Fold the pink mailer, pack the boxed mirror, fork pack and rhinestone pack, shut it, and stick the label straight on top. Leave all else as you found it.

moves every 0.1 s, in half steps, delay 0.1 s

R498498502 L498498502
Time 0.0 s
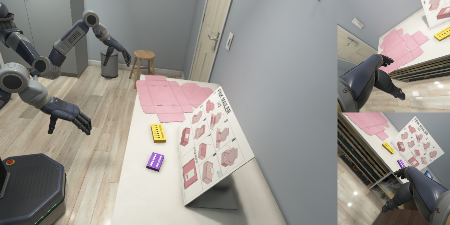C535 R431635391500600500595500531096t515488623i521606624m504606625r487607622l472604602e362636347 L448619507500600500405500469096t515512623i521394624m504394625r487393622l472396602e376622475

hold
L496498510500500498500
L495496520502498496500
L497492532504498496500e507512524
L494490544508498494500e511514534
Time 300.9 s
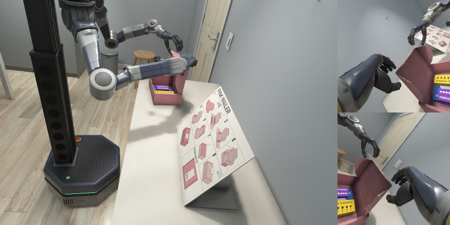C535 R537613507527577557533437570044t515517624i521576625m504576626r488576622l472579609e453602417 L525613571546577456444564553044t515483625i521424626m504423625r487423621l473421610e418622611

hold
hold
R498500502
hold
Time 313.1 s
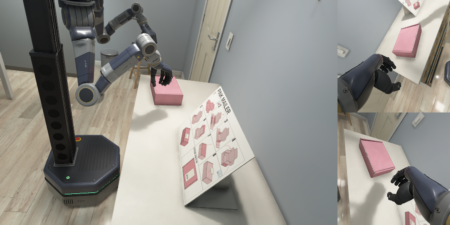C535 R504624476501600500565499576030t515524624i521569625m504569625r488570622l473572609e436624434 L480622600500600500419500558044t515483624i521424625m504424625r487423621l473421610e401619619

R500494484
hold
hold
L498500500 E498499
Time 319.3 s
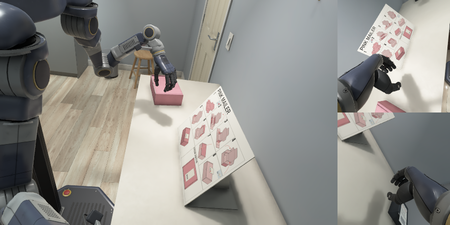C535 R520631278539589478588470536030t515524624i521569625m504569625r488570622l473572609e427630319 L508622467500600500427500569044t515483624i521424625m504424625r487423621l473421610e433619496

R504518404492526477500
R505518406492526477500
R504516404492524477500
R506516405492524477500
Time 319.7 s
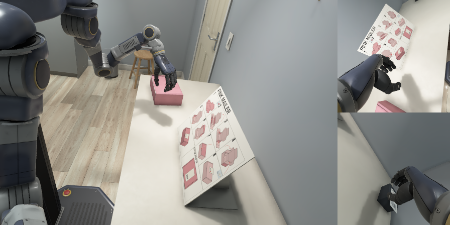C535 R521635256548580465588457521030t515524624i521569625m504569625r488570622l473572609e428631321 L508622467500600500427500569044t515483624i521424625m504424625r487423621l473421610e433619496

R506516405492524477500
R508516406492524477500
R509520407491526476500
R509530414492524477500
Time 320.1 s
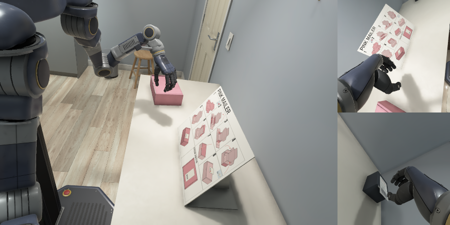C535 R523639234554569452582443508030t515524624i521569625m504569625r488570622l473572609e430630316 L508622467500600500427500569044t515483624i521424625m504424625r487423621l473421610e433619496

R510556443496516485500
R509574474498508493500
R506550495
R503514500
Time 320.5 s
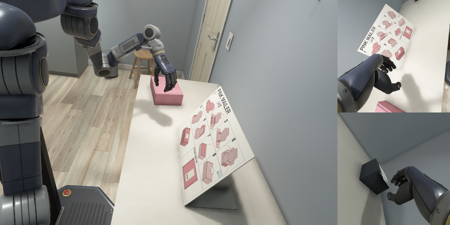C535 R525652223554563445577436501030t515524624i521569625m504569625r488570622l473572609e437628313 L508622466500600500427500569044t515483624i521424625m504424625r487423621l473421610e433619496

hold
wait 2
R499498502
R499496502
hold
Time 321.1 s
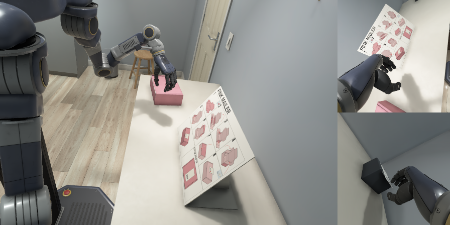C535 R525653223554563444576436502030t515524624i521569625m504569625r488570622l473572609e437628313 L508622466500600500427500569044t515483624i521424625m504424625r487423621l473421610e433619496

hold
hold
R516500499
R531504498e515490484
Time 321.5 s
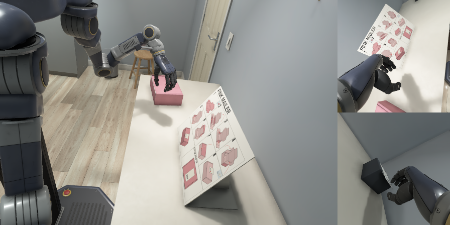C535 R527652223554563444576436502030t515524624i521569625m504569625r488570622l473572609e438627313 L508622467500600500427500569044t515483624i521424625m504424625r487423621l473421610e433619496

R536504499
R533500502
R520498503
hold
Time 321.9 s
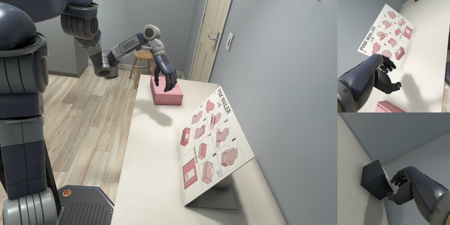C535 R534653223554563444576436502030t515524624i521569625m504569625r488570622l473572609e441626310 L508622466500600500427500569044t515483624i521424625m504424625r487423621l473421610e433619496

hold
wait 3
Rt500504500i500495500m500496500r500495500l500495500
hold
Ri500495500m500496500r500494500l500495500
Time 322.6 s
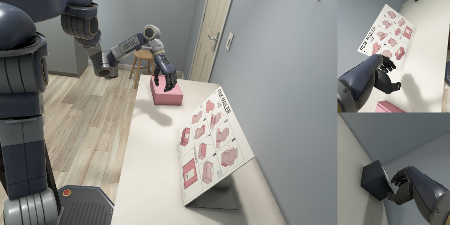C535 R534653223554563444576436502029t515525624i521569625m504569625r488569622l473571609e442625310 L508622466500600500427500569044t515483624i521424625m504424625r487423621l473421610e433619496

Rt500503500i500495500m500496500r500494500l500495500
Ri500495500m500496500r500494500
Rt499503501i500499500m500496501r500494500l500496500
Rt499503500m500496500r500494500l500496500
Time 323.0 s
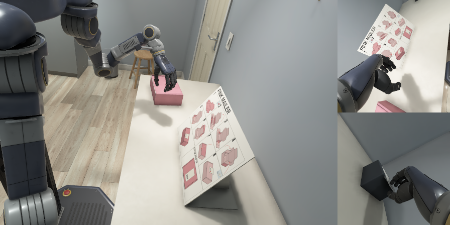C535 R534653223554563444576435502019t516529624i521563626m504563625r488561622l472565609e442625310 L508622467500600500427500569044t515483624i521424625m504424625r487423621l473421610e433619496

Rt500504500m500495500r500494500l500496500
Rt500505500m500494500r500494500l500496500
Rm500495500l500496500
Rt500505500m500495500l500496500
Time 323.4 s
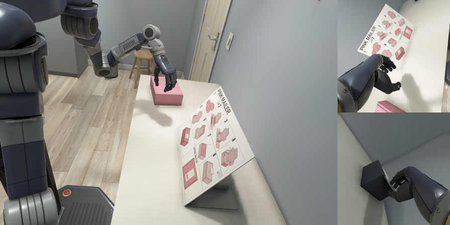C535 R534653223554563444576435502011t515534624i521564626m504556626r488553622l472559609e442625310 L508622467500600500427500569044t515483624i521424625m504424625r487423621l473421610e433619496

Rt500505500m500499500l500495500
Rt500504499i500497499m500498499r500502500l500498500
Rt501509496i500494498m500497498
Rt501513495i499492498m501495498
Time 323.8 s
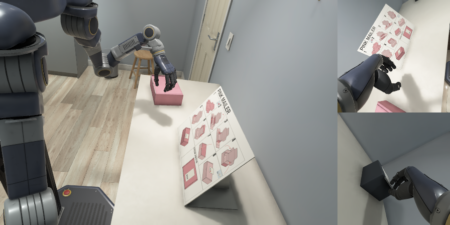C535 R534653223554563444576435502008t515537625i521563626m504556626r488552622l472555609e442625310 L508622467500600500427500569044t515483624i521424625m504424625r487423621l473421610e433619496

Rm501495498
hold
Ri500494498
Rm500494497
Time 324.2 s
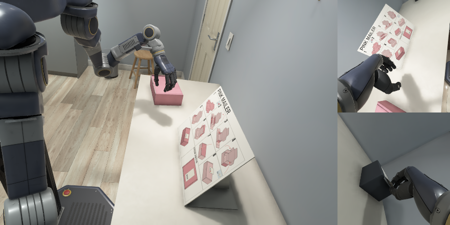C535 R534652223555562444576435502001t515542622i520560625m504556626r488553622l472555609e442625310 L508622467500600500427500569044t515483624i521424625m504424625r487423621l473421610e433619496

R500502500
R500500500
R497498500
R497498500r500499500l500499500
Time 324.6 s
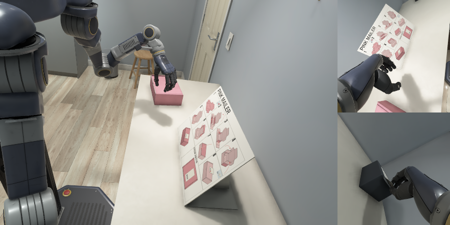C535 R534652223555562444576435502000t515543622i521560625m504555625r488553622l472555609e442625310 L508622467500600500427500569044t515483624i521424625m504424625r487423621l473421610e433619496

R497496500m501494498
hold
R497494500
Rt500507497
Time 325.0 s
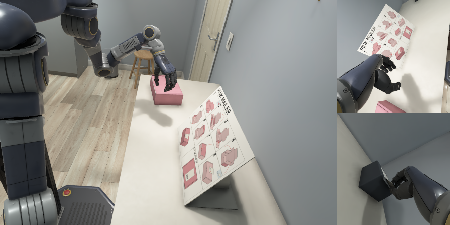C535 R534652223554563444576435502000t516543622i521559624m504555626r488552622l472554609e441625310 L508622467500600500427500568044t515483624i521424625m504424625r487423621l473421610e433619496

R497496500m500494497
R497496500
hold
hold
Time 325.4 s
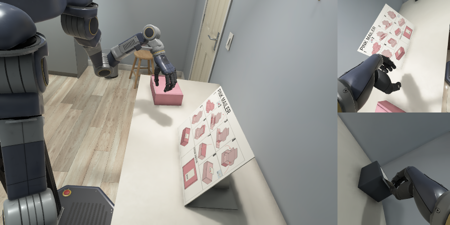C535 R534651223554563444576436502000t515543622i521558624m504554626r488552622l472554609e441625310 L508622467500600500427500568044t515483624i521424625m504424625r487423621l473421610e433619496

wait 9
Ri500496499
hold
hold
hold
hold
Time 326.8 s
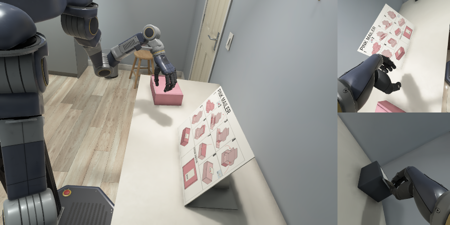C535 R534651223554563444576436502000t516543622i521558624m504554625r488552622l472554609e441625310 L508622466500600500427500569044t515483624i521424625m504424625r487423621l473421610e433619496

hold
hold
Rt499507498
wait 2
R497480500t499506498i500497499r500499500l500499500
R497462500t499507497i500496499m500494497
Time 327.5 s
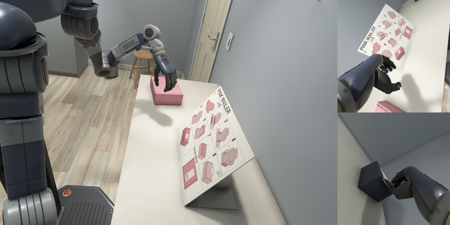C535 R534650223554563444576436502000t515543623i521558624m504554625r488552622l472554609e441625310 L508622466500600500427500569044t515483624i521424625m504424625r487423621l473421610e433619496

R494446501t499505498i500497500
R493436502t499503499i500498500m500497499
R487426500t499502499e474496485
R480420503t499503499
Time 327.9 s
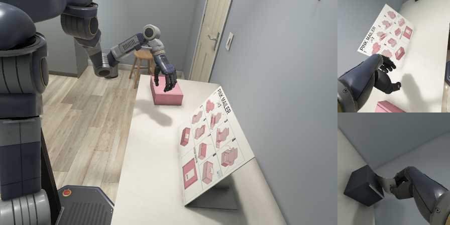C535 R533636222554563444576436502000t515543623i521558625m504553625r488551622l472553609e436625308 L508622466500600500427500569044t515483624i521424625m504424625r487423621l473421610e433619496

R471414509t499504499i500497499m501496499r500499500l500499500
R468414523499498502500
R475438557500494507500t499505498
R486468589499488512500t499506498m500496498
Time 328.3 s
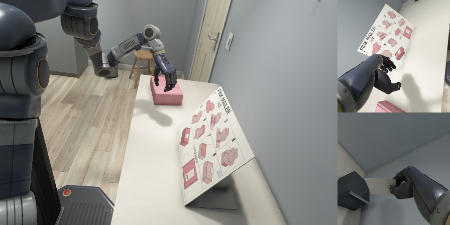C535 R527620229554564445578438504000t515543623i521557625m504552626r488551622l472552609e431626309 L508622466500600500427500569044t515483624i521424625m504424625r487423621l473421610e433619497

R494484602498486513500t500508497i500496499
R495490604496488515500t500509497m500495498
R497492605496488515500t500509496i500495498
R496494606498486513500t500510496r500499500l500499500e489514544
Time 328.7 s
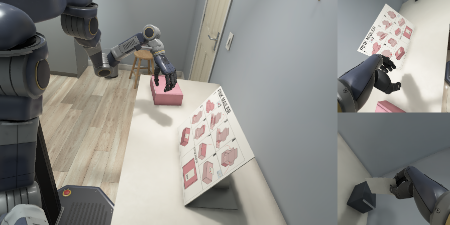C535 R526617248552567447583446512000t515544623i521557625m504552626r488550622l472552609e429630317 L508622467500600500427500568044t515483624i521424625m504424625r487423621l473421610e433619497

R496494606498486513500i499495498m500494497
R497492605498486513500
R498492606498486513500
R497492605498486513500
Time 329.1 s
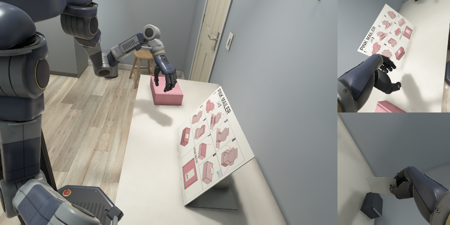C535 R525616272550571450586454521000t515544623i521557625m503552626r488550622l472551609e428633327 L508622467500600500427500569044t515483624i521424625m504424625r487423621l473421610e433619496

R497492605498488513500
R497492605496488515500
R495492604496486515500
R495492604498486513500
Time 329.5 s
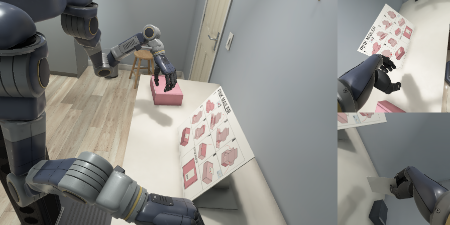C535 R524614295547575453588465531000t515544623i521557625m503552626r488550622l472551609e428635335 L508622467500600500427500569044t515483624i521424625m504424625r487423621l473421610e433619496

R495492604498488513500t500507498i500496499m501495498
R495492604498488513500t500506498e507498480
R496492602498486513500t500508497e516496465
R495494594498488513500t500509496i500495498
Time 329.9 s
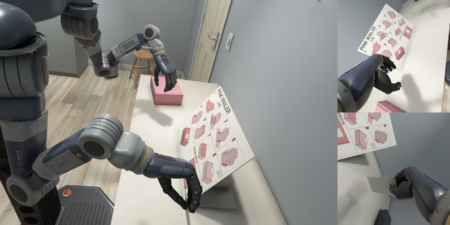C535 R523613319543578455588474540000t515544623i521557625m504552626r488550622l472551609e428635336 L508622467500600500427500568044t515483624i521424625m504424625r487423621l473421610e433619496

R497496558t500510496m500495497
R498498519500498503500t499506498i500497499m500496498
hold
hold
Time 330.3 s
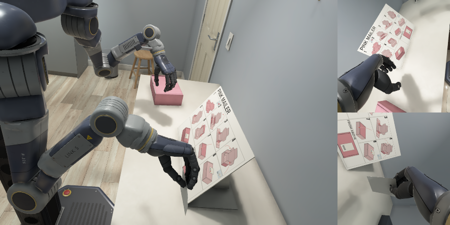C535 R523612329541580456587479544000t515544623i521557625m504552626r488550622l472551609e432634331 L508622467500600500427500569044t515483624i521424625m504424625r487423621l473421610e433619496

hold
hold
hold
R497500498
hold
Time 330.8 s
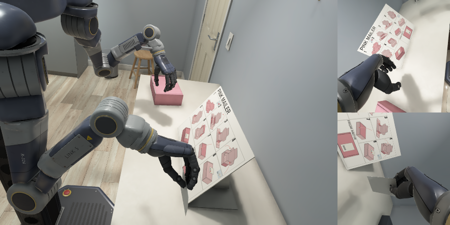C535 R523612329541580456587479544000t515544623i521557625m504552626r488550622l472551609e432634331 L508622467500600500427500569044t515483624i521424625m504424625r487423621l473421610e433619496

R498500499
hold
hold
B500502500
B498506499
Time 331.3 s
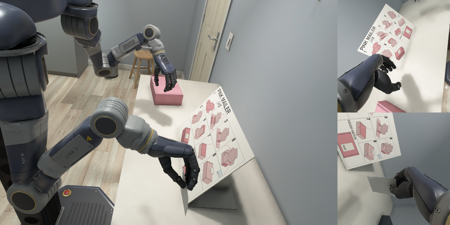C535 R523612329541580456587479544000t515544623i521557625m504552626r488550622l472551609e432634331 L508622467500600500427500569044t515483624i521424625m504424625r487423621l473421610e433619496

B497512498
B495519497
B493525496
B491531495
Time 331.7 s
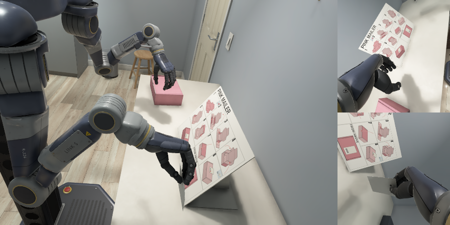C535 R520613335541580456588479543000t515544623i521557625m504552626r488550622l472551609e429634339 L506622473500600500428500569044t515483624i521424625m504424625r487423621l473421610e431619504

B490536494
B489542493
B488547493
B487551492
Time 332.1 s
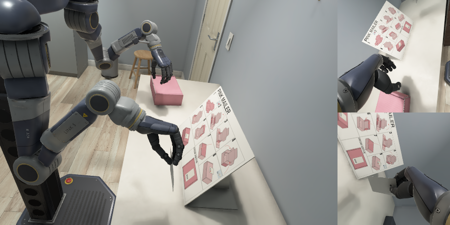C535 R514613351540580455589479541000t515544623i521557625m504552626r488550622l472551609e422634357 L502622489500600500429500571044t515483624i521424625m504424625r487423621l473421610e428619522

B485555491
B484559491
B484562490
B483565489
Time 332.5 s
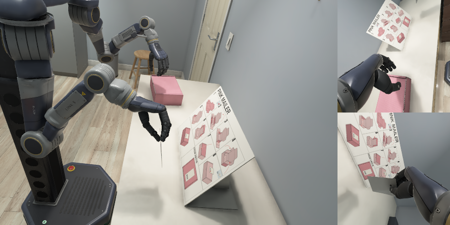C535 R506612371539580454590479539000t515544623i521557625m504552626r488550622l472551609e416634375 L498622509500600500431500572044t515483624i521424625m504424625r487423621l473421610e425619540

B483567489
B482568490
B482568489
B482568489
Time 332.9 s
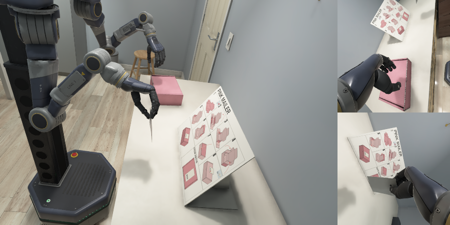C535 R495612401537580453591479536000t515544623i521557625m504552626r488550622l472551609e404634412 L493622540500600500434500575044t515483624i521424625m504424625r487423621l473421610e420619576

B482568489
B482567489
B483566490
B484563490
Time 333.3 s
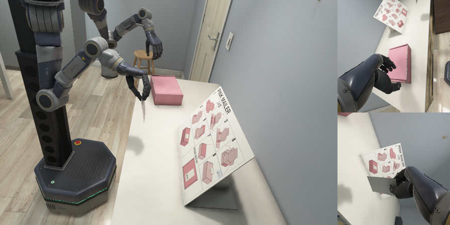C535 R488612425536580452592479533000t515544623i521557625m504552626r488550622l472551609e398634434 L489622563500600500436500577044t515483624i521424625m504424625r487423621l473421610e418619598

B484560490
B485557491
B486554492
B487549492
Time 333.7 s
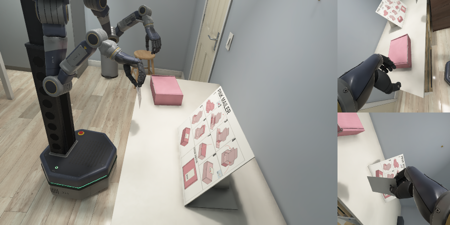C535 R481612449534580451593479530000t515544623i521557625m504552626r488550622l472551609e392634461 L486622587500600500438500579044t515483624i521424625m504424625r487423621l473421610e417619625

B488544493
B490539494
B491533495
B493527495
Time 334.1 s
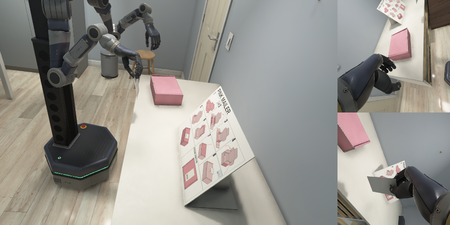C535 R476612468533580450594479528000t515544623i521557625m504552626r488550622l472551609e386634485 L485622606500600500440500580044t515483624i521424625m504424625r487423621l473421610e416619648

B494521496
B496515498
B497509499
hold
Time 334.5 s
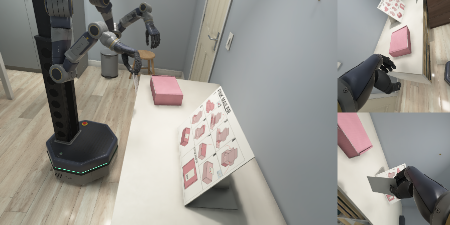C535 R474612474533580450594479527000t515544623i521557625m504552626r488550622l472551609e385634492 L484622612500600500441500581044t515483624i521424625m504424625r487423621l473421610e416619655

hold
hold
hold
hold
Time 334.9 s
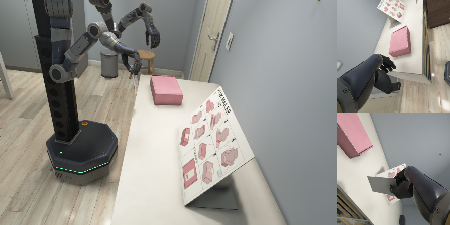C535 R474613473532580450594479527000t515544623i521557625m504552626r488550622l472551609e385634492 L484622612500600500441500581044t515483624i521424625m504424625r487423621l473421610e416619655

hold
E511504
E537513
E570525
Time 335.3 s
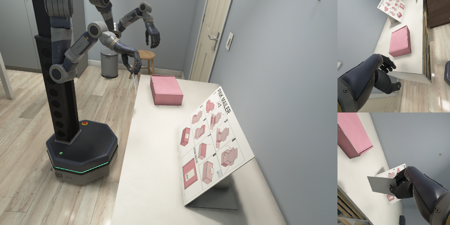C535 R474612474533580450594479527000t515544623i521557625m504552626r488550622l472551609e385634492 L484622612500600500441500581044t515483624i521424625m504424625r487423621l473421610e416619655

E602536
E623543
E630546
E621543
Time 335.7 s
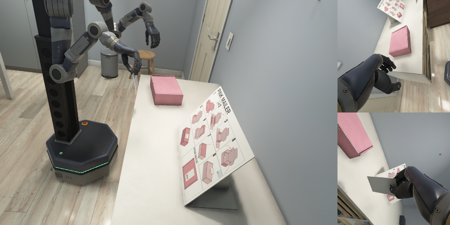C535 R474612474533580450594479527000t515544623i521557625m504552626r488550622l472551609e385634492 L484622612500600500441500581044t515483624i521424625m504424625r487423621l473421610e416619655

E597534
E562522
hold
hold
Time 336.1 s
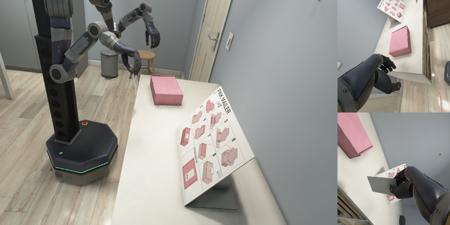C535 R474612474533580450594479527000t515544623i521557625m504552626r488550622l472551609e385634492 L484622612500600500441500581044t515483624i521424625m504424625r487423621l473421610e416619655

hold
hold
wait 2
R521504536498496490500 L522512462500508502500t500498500i500502500m500503500r500502500l500501500
R544510576496494480500 L549524425499516506500t500495500i500505500m500505500r500505500l500503500
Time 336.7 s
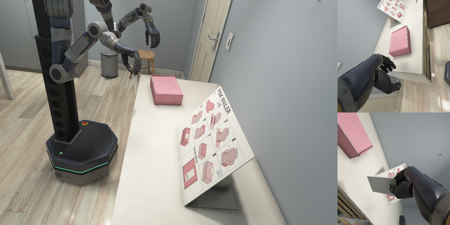C535 R474612474533580450594479527000t515544623i521557625m504552626r488550622l472551609e385634492 L484622612500600500441500581044t515483624i521424625m504424625r487423621l473421610e416619655

R553514590495492477500t500508497m501495498 L559528415500518508500m500505500
R553512588497492476500t500509496i500496499m501495497 L559528415500518508500i500505500m500504500r500505500l500503500
R550512587497492476500t500511496i500495499m501494497 L556526411497518507500t500497500l500504500
R550512587495492477500 L554526412497516505500t501492499i500504499m500503499l500504500
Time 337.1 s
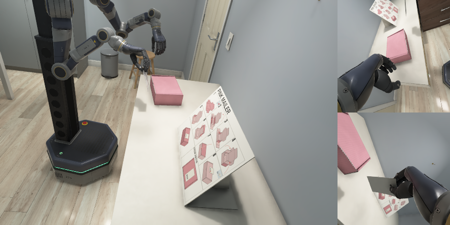C535 R488615494549571450587464534000t515544623i521558625m504552626r488550622l472551609e380635507 L498629592493600500454496588034t515478624i521429625m504430625r487429621l472425610e436613650

R551512589495490477500i499494498 L554526412499516506500t500499500i500501500m500501500l500502500
R551512589497490476500 L556526411499518506500t501491498i500505499m500503499l500501500e579462451
R552514587497492476500 L558528411497518507500t502481495i500511498m500506499e575460444
R554514584497492476500t499508496i500496498 L553526418497516505500t500502501i500499501m500499501
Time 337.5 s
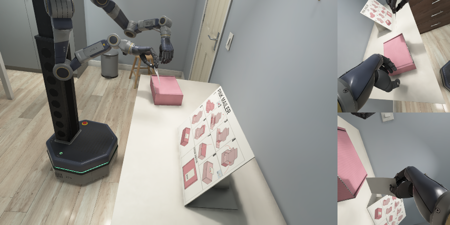C535 R498617512562561451579453540000t515544623i521557625m504552626r488550622l472551609e382635502 L508634576488599501464495593027t515474623i521432625m504431625r487430621l472428610e449608643

R551522581496492474500t499506498i500497499m500495498 L531514448498510502500i500495501m500497501
R549534571498494472500t499508497i500496499e558488475 L508502482
R537558547503496469500t499509496m500495497e534492488
R526578523505498466500t499507497i500496499e519494492
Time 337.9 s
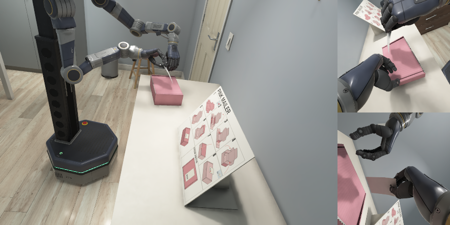C535 R511623529575546452566440545000t515544623i521558625m504552626r488550622l472551609e397633492 L516638564484599501472494596028t515474624i521432625m504431625r487430621l472428610e458603634

R512560509505498476500e513496493
R504520501t500509496i500495498
Rt500508497i500496498m500495498
R497498497t499507498i500497499
